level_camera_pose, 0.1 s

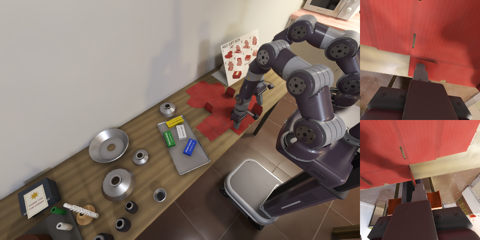R 504 767 725, 31 89 -34, 75 -1 66, 0. L 340 824 582, 8 99 -11, 75 1 66, 0. Base. Camera 844, -1 79 61, 100 1 0
R626692431531589466575499566000 L585706395508599489575501566000 B500500500

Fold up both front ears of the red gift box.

R620696427527591469575500566000 L585708396509599488575501566000
